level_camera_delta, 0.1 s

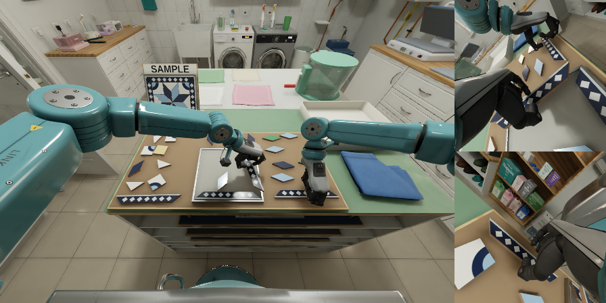R 272 479 234, 0 100 0, 1 0 -100, 18, tips 17 24 107, 17 70 108, 6 44 74. L 81 460 331, 0 100 0, -97 0 -24, 12, tips 18 -28 106, 18 -66 107, 6 -45 63. Base. Head 0 49. Camera 510, 0 75 66, 100 0 0

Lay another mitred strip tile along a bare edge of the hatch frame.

R500500500500500500501t500500500i500500500m500500500 L516505495500521500488t501489495i501510496m500500500 B500500500 E499500
